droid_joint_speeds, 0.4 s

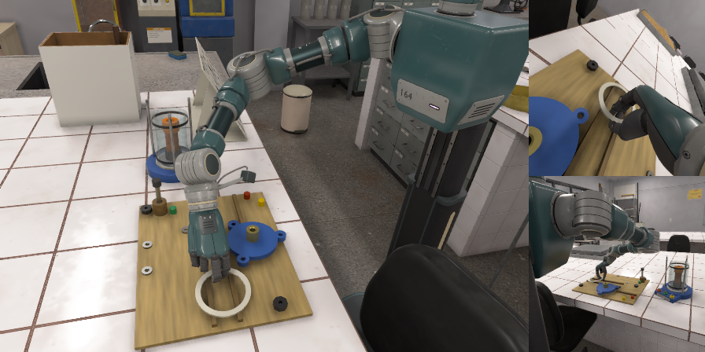R joints 67 30 -90 74 99 -45 -45, 578 -5 40, 0 -1 -100, 21 98 -1, 7, tips 15 35 124, 24 56 126, 7 57 125, -10 40 58, -21 40 52. Torso joints 808. Base. Camera 785 511 644, -43 -72 -55, -87 49 4

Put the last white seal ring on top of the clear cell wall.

[0.30, 0.26, -0.07, 0.45, -0.13, 0.01, 0.55, 1.00, 0.002, 0.000, 0.001, 0.000, 0.000, 0.000, 0.000, 0.000, 0.000, -0.001, 0.002, -0.003, -0.001, 0.002, -0.002, -0.001, 0.000, 0.000, 0.000]
